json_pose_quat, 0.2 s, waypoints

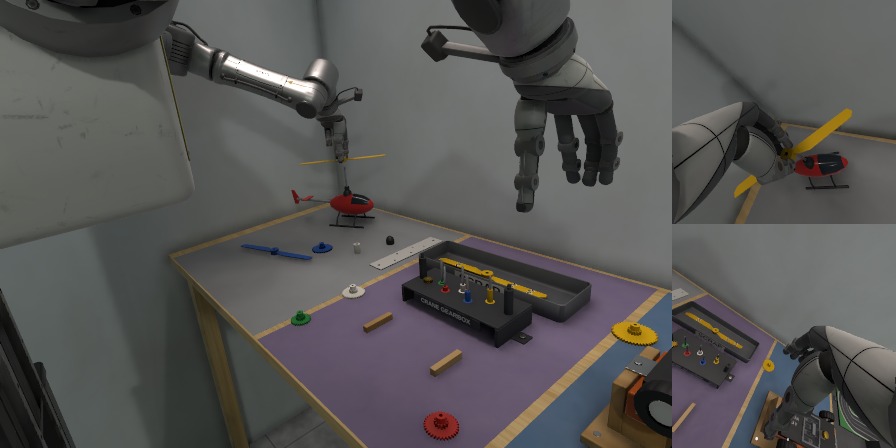R 483 -214 273, 0 0 -100, 100 0 0, 104, tips 9 -10 133, 25 112 135, 7 113 135, -11 113 131. L 667 492 199, -1 -1 -100, -64 -77 1, 14, tips 16 -37 133, 25 -68 135, 7 -66 135, -11 -46 60. Base. Camera 37 -474 424, 49 80 -34, 83 -55 -12
{"right": {"position": [0.483, -0.214, 0.273], "rotation": [0.000, -0.707, -0.707, 0.001], "gripper": 0.104, "thumb": [0.009, -0.010, 0.133], "index": [0.025, 0.112, 0.135], "middle": [0.007, 0.113, 0.135], "ring": [-0.011, 0.113, 0.131]}, "left": {"position": [0.667, 0.492, 0.199], "rotation": [0.005, 0.941, -0.339, -0.001], "gripper": 0.014, "thumb": [0.016, -0.037, 0.133], "index": [0.025, -0.068, 0.135], "middle": [0.007, -0.066, 0.135], "ring": [-0.011, -0.046, 0.060]}, "base": [0.000, 0.000, 0.000]}

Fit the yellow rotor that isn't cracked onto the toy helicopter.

{"right": {"rotation": [0.001, -0.707, -0.707, 0.001]}, "left": {"position": [0.677, 0.498, 0.189], "rotation": [0.001, 0.948, -0.319, 0.001], "gripper": 0.000, "thumb": [0.016, -0.047, 0.130], "index": [0.024, -0.062, 0.134], "middle": [0.006, -0.062, 0.133]}}
